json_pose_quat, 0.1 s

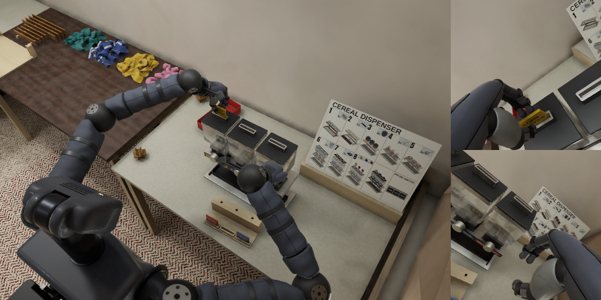R 521 -205 402, 3 1 -100, 100 -3 3, 35, tips 15 22 124, 24 71 125, 6 71 126, -10 40 66, -21 39 59. L 705 97 428, 0 -1 -100, -100 5 0, 17, tips 14 -31 124, 24 -63 125, 6 -63 125, -10 -41 59, -22 -41 53. Base. Camera -22 -472 1337, 50 38 -78, 56 -83 -5
{"right": {"position": [0.521, -0.205, 0.402], "rotation": [0.010, 0.717, 0.697, 0.014], "gripper": 0.035, "thumb": [0.015, 0.022, 0.124], "index": [0.024, 0.071, 0.125], "middle": [0.006, 0.071, 0.126], "ring": [-0.010, 0.040, 0.066], "little": [-0.021, 0.039, 0.059]}, "left": {"position": [0.705, 0.097, 0.428], "rotation": [0.002, 0.688, -0.726, 0.005], "gripper": 0.017, "thumb": [0.014, -0.031, 0.124], "index": [0.024, -0.063, 0.125], "middle": [0.006, -0.063, 0.125], "ring": [-0.010, -0.041, 0.059], "little": [-0.022, -0.041, 0.053]}, "base": [0.000, 0.000, 0.000]}

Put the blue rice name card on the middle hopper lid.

{"right": {"gripper": 0.034, "middle": [0.006, 0.072, 0.125], "little": [-0.021, 0.039, 0.058]}, "left": {"gripper": 0.019, "thumb": [0.015, -0.029, 0.124], "index": [0.024, -0.064, 0.125], "middle": [0.006, -0.065, 0.125], "ring": [-0.010, -0.041, 0.064], "little": [-0.022, -0.041, 0.056]}}
